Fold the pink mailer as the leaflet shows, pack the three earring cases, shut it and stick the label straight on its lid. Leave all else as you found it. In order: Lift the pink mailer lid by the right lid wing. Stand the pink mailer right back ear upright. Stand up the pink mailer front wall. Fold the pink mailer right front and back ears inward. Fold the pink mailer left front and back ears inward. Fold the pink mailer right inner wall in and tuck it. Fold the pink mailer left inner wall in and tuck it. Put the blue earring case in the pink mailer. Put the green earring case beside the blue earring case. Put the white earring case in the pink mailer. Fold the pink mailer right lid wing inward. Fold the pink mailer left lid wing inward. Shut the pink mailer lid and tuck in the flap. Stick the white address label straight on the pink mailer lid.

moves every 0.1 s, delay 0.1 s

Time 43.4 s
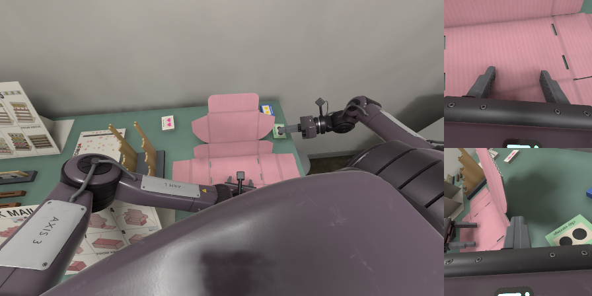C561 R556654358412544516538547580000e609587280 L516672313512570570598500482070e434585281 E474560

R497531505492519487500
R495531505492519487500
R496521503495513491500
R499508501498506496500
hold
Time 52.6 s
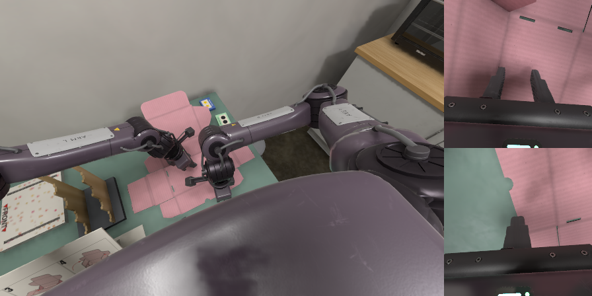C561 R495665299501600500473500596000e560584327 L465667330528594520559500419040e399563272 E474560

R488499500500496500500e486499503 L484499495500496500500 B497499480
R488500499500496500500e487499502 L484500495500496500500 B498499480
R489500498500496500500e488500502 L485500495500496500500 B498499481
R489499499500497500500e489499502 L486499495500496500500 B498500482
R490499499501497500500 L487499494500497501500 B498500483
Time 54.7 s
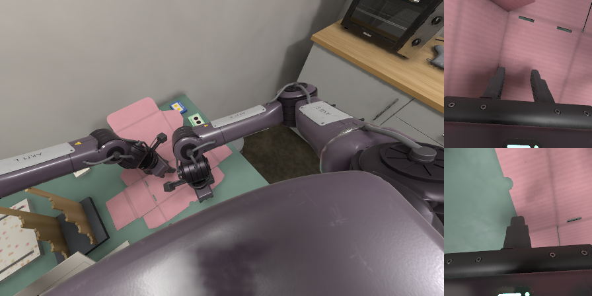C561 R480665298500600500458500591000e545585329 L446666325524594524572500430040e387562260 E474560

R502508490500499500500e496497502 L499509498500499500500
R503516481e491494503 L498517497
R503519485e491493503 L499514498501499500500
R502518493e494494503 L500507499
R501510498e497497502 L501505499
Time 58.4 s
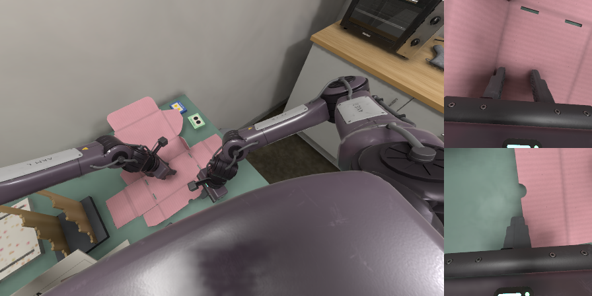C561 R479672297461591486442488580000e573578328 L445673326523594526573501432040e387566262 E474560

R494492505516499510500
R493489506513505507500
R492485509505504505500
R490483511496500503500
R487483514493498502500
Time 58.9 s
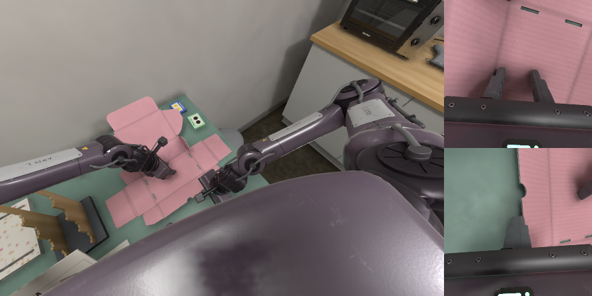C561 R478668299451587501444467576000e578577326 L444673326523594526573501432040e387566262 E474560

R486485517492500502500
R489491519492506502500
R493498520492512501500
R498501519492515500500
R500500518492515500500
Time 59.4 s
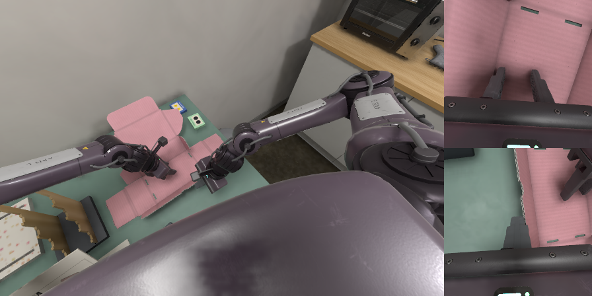C561 R475662306449585491451479585000e579574327 L445673327524594526573500432040e388566262 E474560

R500499517492515499500
R497497516492515499500e499498501
R494496516492515499500e496497503 L501513497
R492496516492515499500
R492497517492515499500
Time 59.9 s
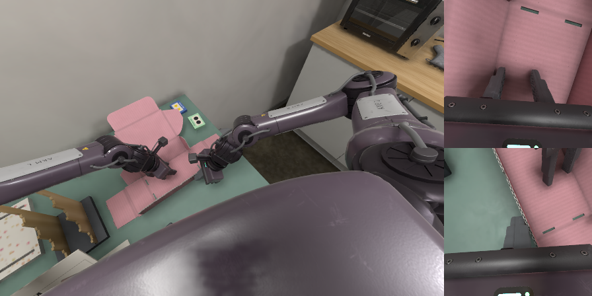C561 R473661312448585491476495597000e579574327 L445673326523594526573501432040e388566262 E474560

R491499516492515499500
R491501516492515499500
R491503516492515499500
R491505516492515498500
R491506514493514499500
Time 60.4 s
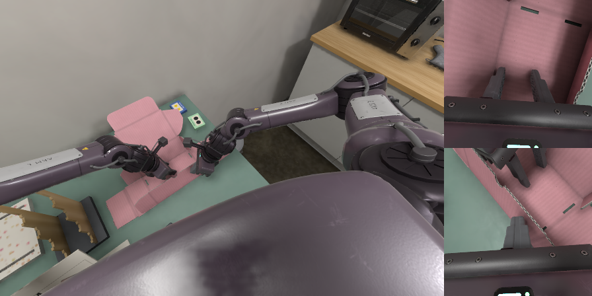C561 R468662319448585491502512599000e574577328 L445673326523594526573501432040e388566262 E474560

R495504510496509500500
R498501505499504500500
hold
hold
R518490499499504500500
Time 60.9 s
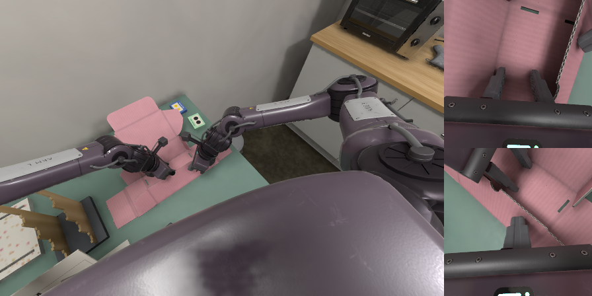C561 R467664322448585492513518598000e573578328 L445673326523594526573501432040e388566262 E474560

R537481495497507500500
R547487491497506498500
R547499490498504496500e533483485
R540514499498503497500
R528523512499501499500
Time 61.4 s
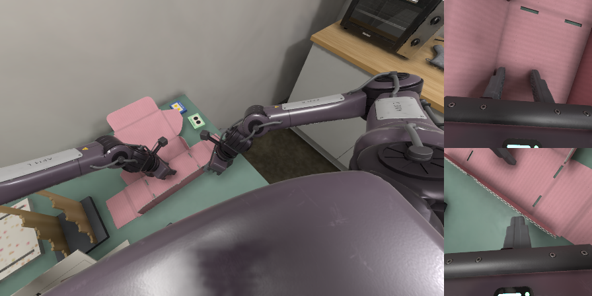C561 R487660318450586493522521595000e591570320 L444673326523594526573501432040e387566262 E474560

R508515522500497500500
R489502528500493500500
R475497525500491499500
R467497517500490499500
R464500503500489500500
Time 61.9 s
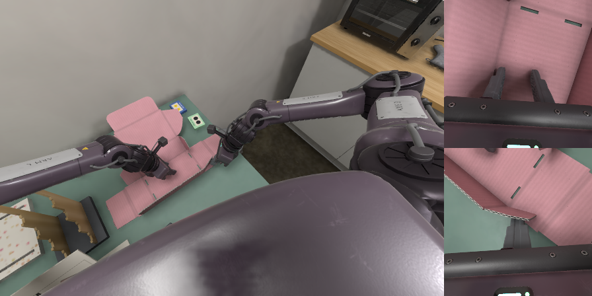C561 R484665330452587487512521597000e582572325 L445673326523594526573501432040e387566261 E474560

R464502491500489500500e464507515
R471503481501490500500e470505511
R479504475501491500500
R489506473500494500500
R496506476
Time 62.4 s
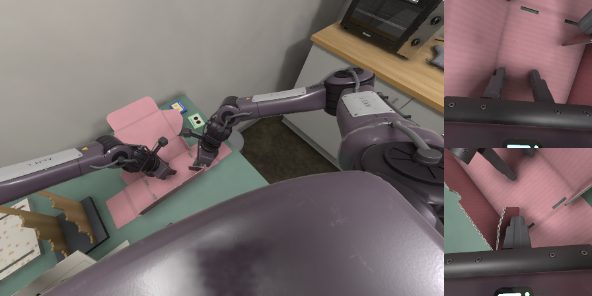C561 R469666322455587479493521598000e568576330 L445673326523594526573500432040e388566261 E474560

R500504486
R501498497500499501512
R501480508503496501500
R502463515507492502533
R504463513512486503500
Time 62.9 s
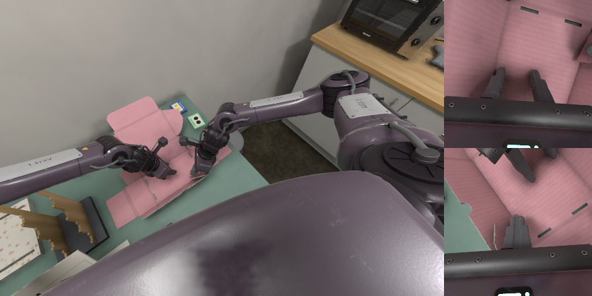C561 R469661319455587479488517598000e570573331 L445673326523594526573500432040e388566261 E474560

R506473506515482503540
R509483497517480504540
R512491489518479504540e513488498
R515498481518480504535
R516502478516481504500
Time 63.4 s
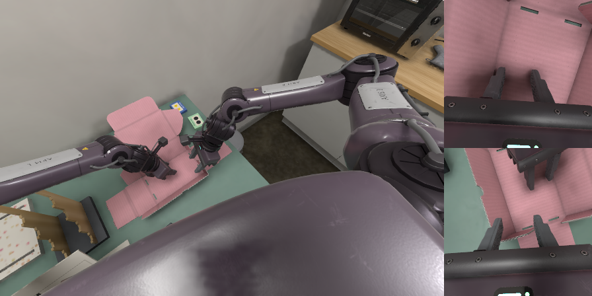C561 R474650318455589491454485587062e578566330 L445673326523594526573500432040e388566261 E474560

R511502485510488502500
hold
hold
hold
hold
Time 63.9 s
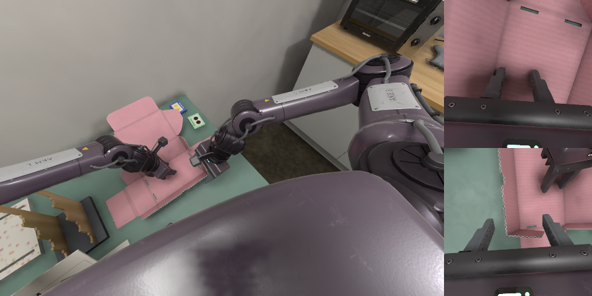C561 R477651313453588495442474577076e580566328 L445673326523594526573500432040e388566261 E474560

hold
R500501500
hold
R500501500
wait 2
R500500500
R497506500
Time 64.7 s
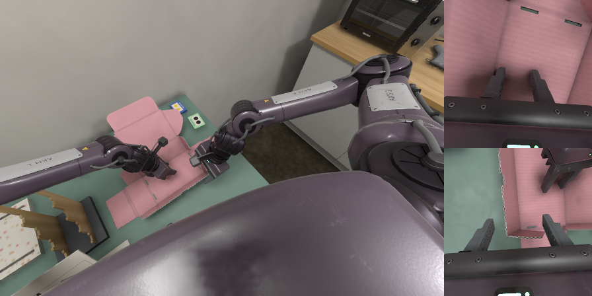C561 R477651313453588495442474578076e580566328 L445673326523594526573501432040e388566261 E474560

R492516500
R488523500
R487524499
R490518499
R495508500
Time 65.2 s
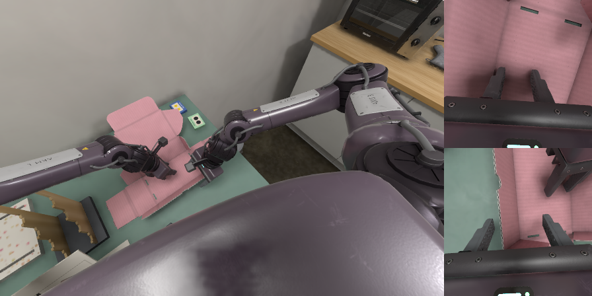C561 R472662313454588495442474578076e573573330 L445673326523594526573500432040e388566261 E474560

R499502500
hold
R501500500500499501460
R501500500500499500460
R500500500500500500460
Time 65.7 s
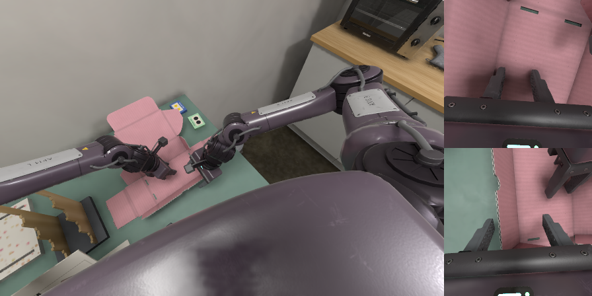C561 R472662313453588494442474577076e573573330 L445673326523594526573501432040e388566261 E474560

hold
R500500500500500500460
R501500500500500500460
R500500501500500500460
hold
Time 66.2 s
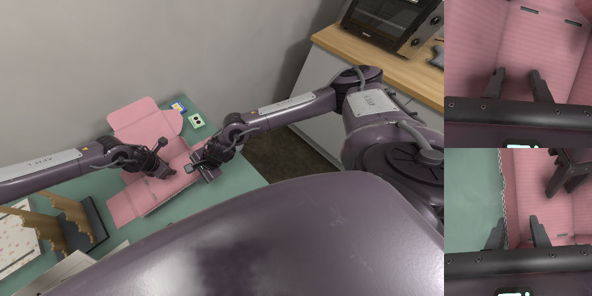C561 R472662313453588495442474577036e573573330 L445673326523594526573500432040e388566261 E474560

hold
hold
hold
hold
L502506497
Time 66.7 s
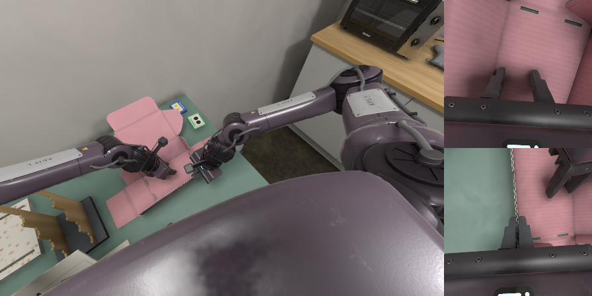C561 R472662312453588494442474577002e573573330 L445673326523594526573501432040e388566261 E474560

L502494497
R500500501 L504488496
R503500499500501500500 L505490498
R506500497500502500500 L508496497500501500500
R509500497500503500500 L511499497500503500500
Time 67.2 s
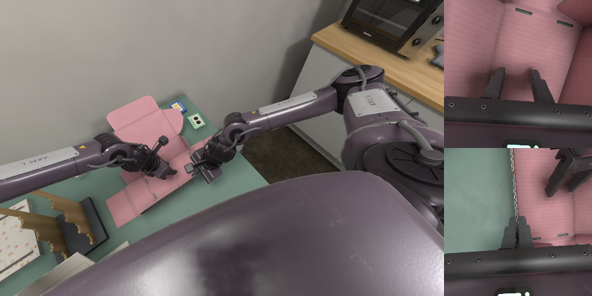C561 R473662312453588495443474578002e575573328 L447670324523594525572500431040e388564260 E474560

R513500498500504500500 L514500499500504500500
R515500499500504500500 L517500500500505500500e510499512
R517500500500505500500 L521500501500505500500
R519500499500506500500 L523499502500506500500
R521501498500507500500 L525499502500507500500
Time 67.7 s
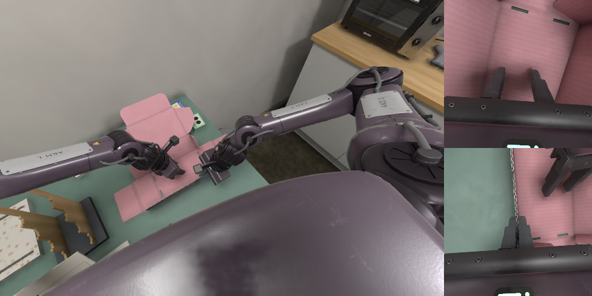C561 R481662312453588500451474583002e583571324 L458670325526594522565500424040e393565266 E474560

R522501498500507500500 L526500502500507500500
R522500499499507500500e517491491 L527500501500507500500
R521500500499507500500 L527500502501507500500
R521500500500508500500 L526500502501507500500
R520500499500507500500 L525499502500507500500
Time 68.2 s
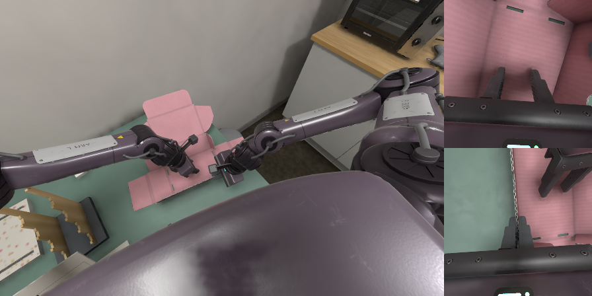C561 R493662312453588506463474589002e594567318 L472670326528594519554501416040e401567273 E474560

R518500498500506500500 L523499501500506500500e518500512
R516500499500506500500 L521500500500505500500e517500511
R513500500500505500500 L518499500500505500500e514501508
R511500499500504500500 L514499499500504500500e511501506
R508500498500503500500 L510500498500503499500
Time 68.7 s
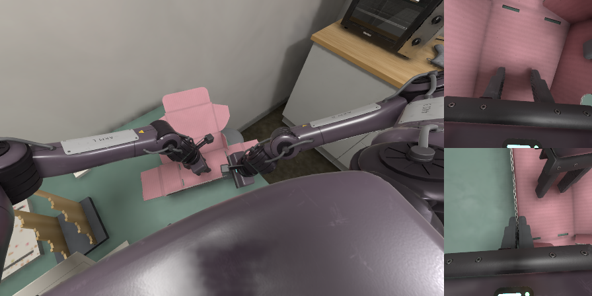C561 R502662312454588511472474592002e601564312 L483670327530594515545500411040e409567278 E474560

R505500499 L507500497
R502500499500501500500 L504501497500501500500
R501500499 L501505498
L500507499
L500505499
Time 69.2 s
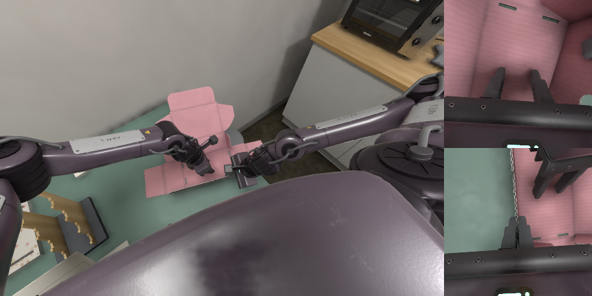C561 R503662312454588512474474593002e602563311 L485672327531594515544500410040e411568279 E474560

L499504499
L499504499
R499500499499500500540 L499506499
R499500499499500500540 L499510499
R504490498500500500540 L499511499
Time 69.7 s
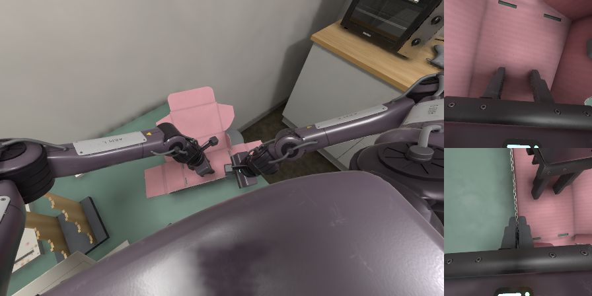C561 R503662313454588512474474593002e602563312 L485673328531594515544500410040e412569280 E474560

R512474497499500499540 L499512499
R514463505497500497540
R509463520494501494540 L490518497
R505468534493502491540
R497514488503500502540 L513486502501501496500
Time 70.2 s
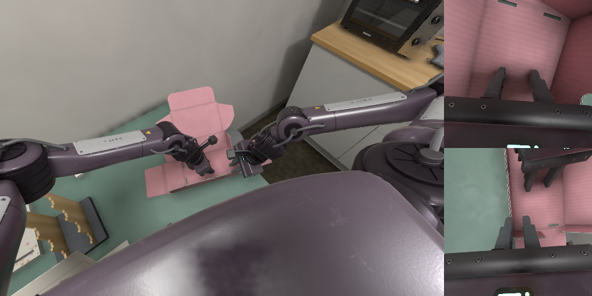C561 R508650321462592505472483595029e603558311 L485673328531594514544499410040e411570280 E474560

R494528472506499507540
R502509485503500503540 L506493500
R501498497501500500540
R498499498500500500530
hold
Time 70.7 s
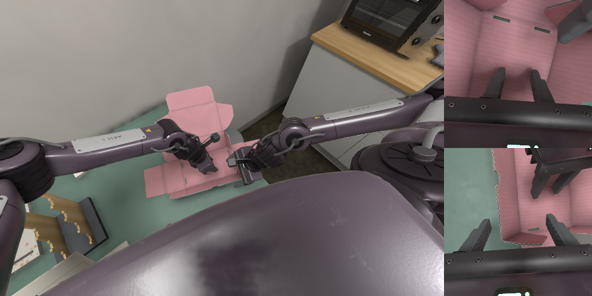C561 R506656313457590509472477593101e604560308 L489669328535593513543497410040e411569279 E474560

R500498500500500500484
R505487507499500498500 L493502500501499502500
R509474516496500495500 L486506500502498504500
R505476530493501492500 L488506499502498503500
R498486543492501489510 L494506499
